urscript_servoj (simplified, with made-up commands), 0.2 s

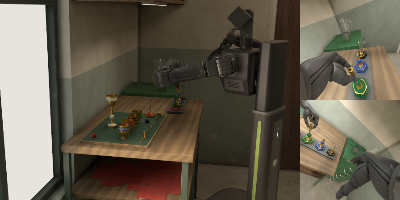R joints 143 88 -123 122 -91 70 -159, 441 -340 1029, 0 0 -100, 97 26 0, 81, tips 13 -10 103, 18 89 104, 3 90 105, -11 90 102, -24 88 86. L joints 73 33 -76 103 66 -56 51, 521 -20 903, -17 -33 -93, -89 46 0, 3, tips 13 -29 104, 14 -50 105, 6 -37 53, -9 -36 47, -18 -35 43. Torso joints 646. Base. Camera -925 1950 1394, 63 -74 -23, -76 -65 1
right: servoj([2.4890, 1.5345, -2.1527, 2.1367, -1.5880, 1.2293, -2.7718])
right: rq_move(0)
right: set_thumb([0.013, -0.010, 0.103])
right: set_index([0.018, 0.089, 0.104])
right: set_middle([0.003, 0.090, 0.105])
right: set_ring([-0.011, 0.090, 0.102])
right: set_little([-0.024, 0.088, 0.086])
left: servoj([1.2738, 0.5731, -1.3325, 1.8052, 1.1434, -0.9831, 0.8817])
left: rq_move(247)
left: set_thumb([0.013, -0.029, 0.104])
left: set_index([0.014, -0.050, 0.105])
left: set_middle([0.006, -0.037, 0.053])
left: set_ring([-0.009, -0.036, 0.047])
left: set_little([-0.018, -0.035, 0.043])
set_torso([0.646])
set_base([0.000, 0.000, 0.0000])

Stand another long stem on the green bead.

left: servoj([1.2405, 0.5740, -1.3462, 1.7963, 1.1127, -0.9541, 0.8770])
left: rq_move(255)
left: set_thumb([0.013, -0.038, 0.101])
left: set_index([0.015, -0.041, 0.101])
left: set_ring([-0.009, -0.037, 0.047])
left: set_little([-0.018, -0.034, 0.043])
set_base([0.000, 0.000, -0.0003])
